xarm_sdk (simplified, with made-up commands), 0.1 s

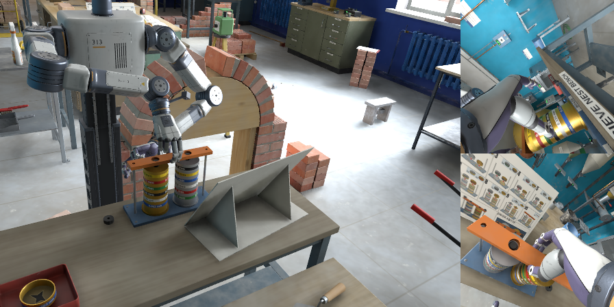R 541 69 213, 0 0 -100, 100 0 0, 36, tips 15 21 124, 24 72 125, 6 72 125, -10 42 56, -22 42 51. L 412 14 82, 95 -26 -15, 26 96 1, 96, tips 15 12 123, 23 -106 124, 6 -106 126, -10 -40 67, -21 -39 60. Base. Camera 1554 -395 856, -72 50 -49, 52 85 10
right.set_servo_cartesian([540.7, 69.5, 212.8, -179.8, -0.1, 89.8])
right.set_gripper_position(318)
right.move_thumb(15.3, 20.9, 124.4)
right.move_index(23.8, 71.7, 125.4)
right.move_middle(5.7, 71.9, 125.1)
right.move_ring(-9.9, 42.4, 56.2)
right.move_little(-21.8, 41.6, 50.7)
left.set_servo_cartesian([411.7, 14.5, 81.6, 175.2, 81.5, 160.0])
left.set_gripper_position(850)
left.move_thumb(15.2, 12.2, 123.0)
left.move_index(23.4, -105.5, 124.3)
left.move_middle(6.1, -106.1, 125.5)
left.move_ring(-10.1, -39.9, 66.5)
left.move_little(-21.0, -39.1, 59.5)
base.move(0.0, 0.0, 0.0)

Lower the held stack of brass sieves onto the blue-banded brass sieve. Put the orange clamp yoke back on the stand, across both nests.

right.set_servo_cartesian([539.7, 69.6, 210.8, -179.8, -0.1, 89.8])
right.set_gripper_position(187)
right.move_thumb(18.3, 53.3, 114.1)
right.move_index(22.3, 54.7, 121.3)
right.move_middle(5.2, 56.8, 119.9)
right.move_ring(-10.0, 41.8, 56.5)
right.move_little(-21.4, 41.7, 50.6)
left.set_servo_cartesian([411.3, 14.4, 81.8, 175.1, 81.6, 159.9])
left.move_thumb(15.3, 11.9, 123.6)
left.move_index(23.5, -105.7, 124.7)
left.move_middle(6.2, -106.3, 125.5)
left.move_ring(-10.2, -40.0, 66.7)
left.move_little(-20.9, -39.1, 59.2)
